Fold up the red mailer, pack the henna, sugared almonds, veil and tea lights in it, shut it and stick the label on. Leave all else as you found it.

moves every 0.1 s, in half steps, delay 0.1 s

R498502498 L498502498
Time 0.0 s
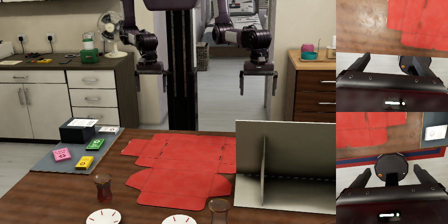C520 R474615631500600500403500522110e445565716 L580610587500600500403500522110e559563673

B501503499
B503511497
B506522495
B509532492
B512541490
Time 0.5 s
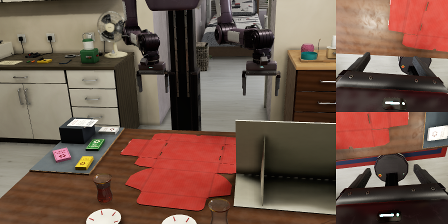C520 R480615628500600500403500524110e453565713 L585610582500600500403500524110e566563668

B514548489
B515552488
B515553487
B515552487
B514549487
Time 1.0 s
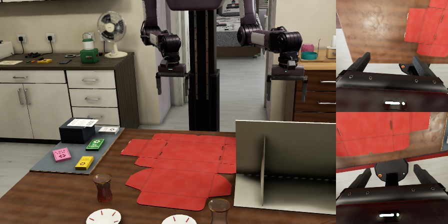C520 R502615614500600500404500529110e479565700 L606610563500600500404500528110e590563651

B513544489
B511538491
B508529493
B505519495
B502508498
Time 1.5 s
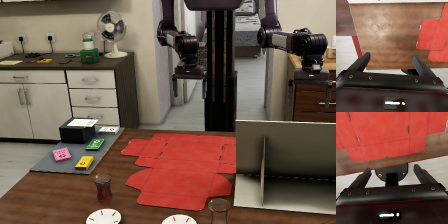C520 R516615604500600500405500532110e495565692 L618611549500600500405500532110e605563638

hold
hold
hold
hold
hold
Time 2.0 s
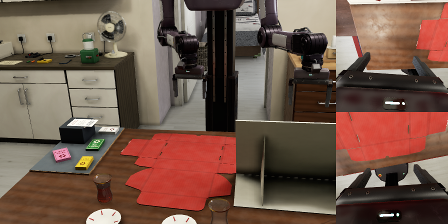C520 R515615605500600500405500532110e495565692 L617610550500600500405500532110e605563638

hold
L498500498
hold
hold
hold
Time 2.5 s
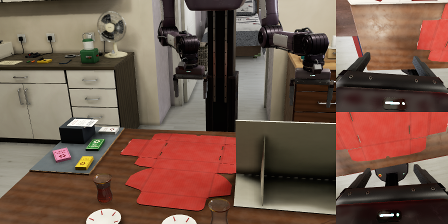C520 R516615604500600500405500532110e495565692 L618610550500600500405500532110e605563638

R498508498e498506502 L498508498e498508502
R498522498e498520502 L498522498e498520502
R498538498e498534502 L498538498e501534504
R498548498e498540502 L498548498e501542504
R500554498e498542502 L500554498e499542504
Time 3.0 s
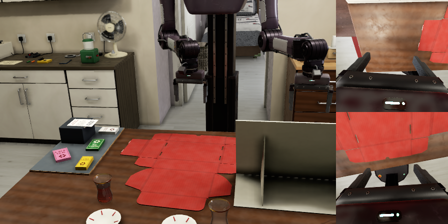C520 R516623604500600500405500532110e495571692 L617618550500600500405500532110e605569638

R500546498e498540502 L500546498e499542504
R498540498e499540504 L498540498e499540504
R498540498e499540504 L498540498e501540504
R498542498e500540502 L498542498e501540504
R498540498e500540502 L498540498e498540502
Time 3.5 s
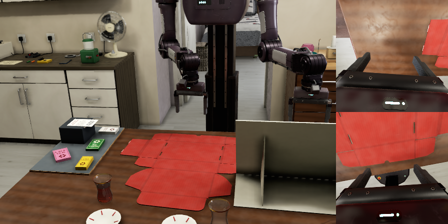C520 R516635604500600500405500532110e495582692 L618630550500600500405500532110e605581638

R498532498e498540502 L498532498e498540502
R500518500e498530502 L498518498e500532502
hold
R498504498
hold
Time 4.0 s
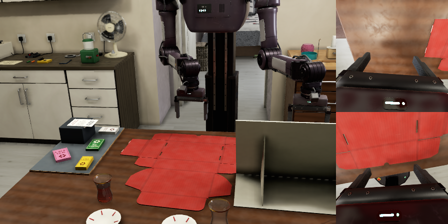C520 R516639604500600500405500532110e495589692 L617634550500600500405500532110e605587638

hold
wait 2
L495500495498502498500
L490496485495506497500
L484492476495512493500
L477490467493516491500
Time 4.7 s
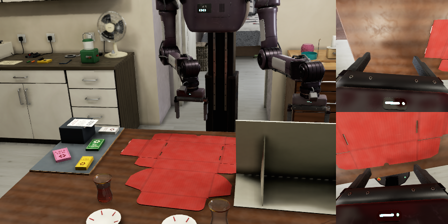C520 R516639604500600500405500532110e495588691 L616633547503600497407504536110e606586637

L468488463488520490500
L457486458486524488500
L448484456484530486500
L437484457482534487500
L425488463482538489500e520494485
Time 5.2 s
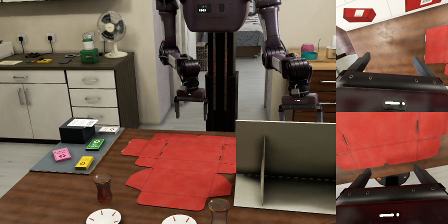C520 R516639604500600500405500532110e495589691 L605629537511598483418518554110e610585634

L412494471484542490500e523490480
L400502485486548490500e527490480
L397512504489550492500e528490483
L399526526495552495500e530488485
L405526541498550498500e531484479
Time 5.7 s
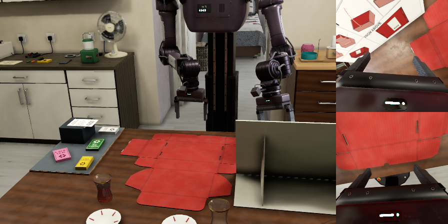C520 R516639604500600500405500532110e495588692 L580629534509594466451534580110e618582628

L419500527493532505500e536478470
L435462500486508514500e534472460
L447438484483494523500e534466456
L453436485486488525500e534462456
L461442496490486524500e534458458
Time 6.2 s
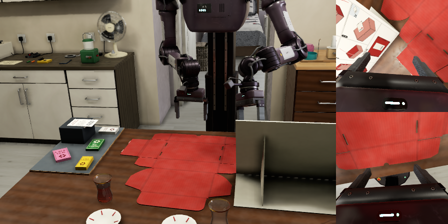C520 R516639604500600500405500532110e495588692 L561621537494589454459539582110e627573617

L471450509496486523500e536456460
L479460520501486522500e535454464
L478470530505484521500e531452467
L473482545507484521500e528454469
L473492557511484519500e522458472
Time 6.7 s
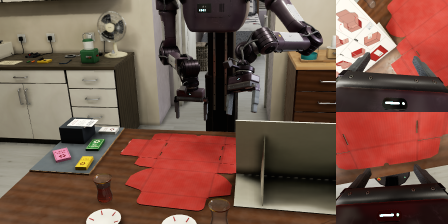C520 R516639604500600500405500532110e495589692 L553609545481586452439528574110e636560606

L478498564515484516500e518458475
L489504569516482514500e517456479
L503512570518480509500e517458481
L515518569519478507500e518460485
L523520567519478505500e519464489
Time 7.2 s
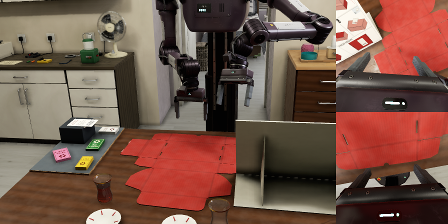C520 R516639604500600500405500532110e495588692 L552610562479589460425512566110e640549601

L528520564519476503500e517464489
L536518561520476501500e517466493
L539516557520476499500e515470496
L539516553518476497500e514472496
L538516547514476496500e514474496
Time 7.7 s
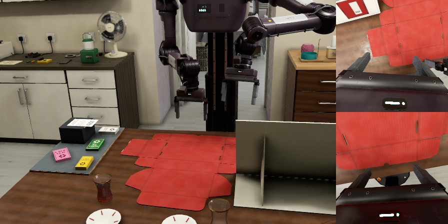C520 R516639604500600500405500532110e495589692 L563615581486595473411500546110e645540599

L537514543514478496500e512478500
L534510537512480496500e514482502
L529508532510484496500e508484501
L522506527510486496500e506486499
L517504520508488497500e504492501
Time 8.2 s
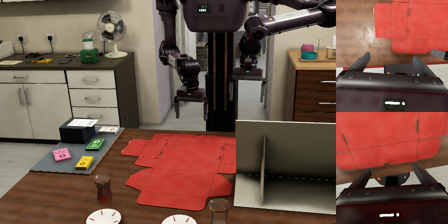C520 R516639604500600500405500532110e495589691 L572617591493598481405499530110e648535599

L512504514504494497500e504494501
L507504507502496498500
hold
hold
hold
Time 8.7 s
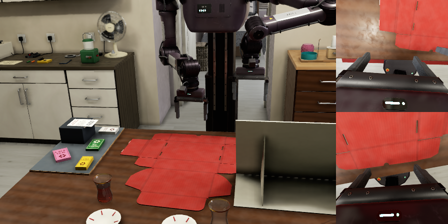C520 R516639604500600500405500532110e495589691 L574618594496598483403500525110e648534599

hold
hold
L495504497
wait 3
R486504500498500500460 L497510496500500500460
R470510503498498500460 L497520494500500500460
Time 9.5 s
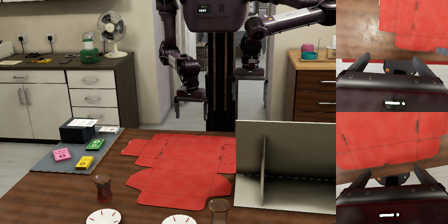C520 R514640605500600499405500531110e495589692 L574619593496598483403500525110e648535599

R446518506496498501460 L498536488500502500460
R424524508492498501500 L495554483
R410530508490496504460 L495568481
R403532511490496504460 L495578479500500500460
R399532512490496504460 L496582476500500500460
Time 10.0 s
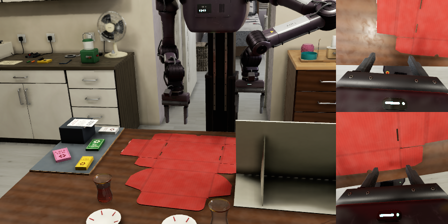C520 R491647608498600491404500528052e494588701 L573637588496599483403500526063e646541600

R401532512490496504460 L496580474500500500460e484522501
R406530509490496504460 L497572478500500502460e484518499
R418528509492496503470 L495560483500500502460
R442520505494498501500 L496542488
R464512504496500501500 L499524492
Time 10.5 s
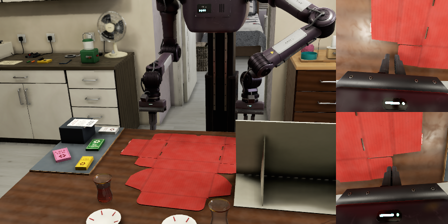C520 R471653610496599484403500525000e497588704 L572652584495599484403500526000e642547600

R482506501 L499512496
hold
hold
L500502498
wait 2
R500504498
hold
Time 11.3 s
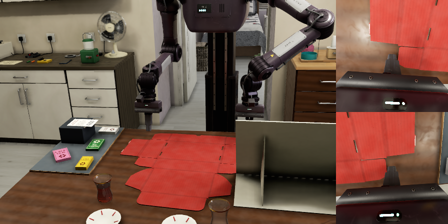C520 R469653610496599484403500525000e497588704 L572653583495599483403499526000e641547600

hold
hold
R500510498 L498508498
R500518498 L496518501
R500528498 L496528501
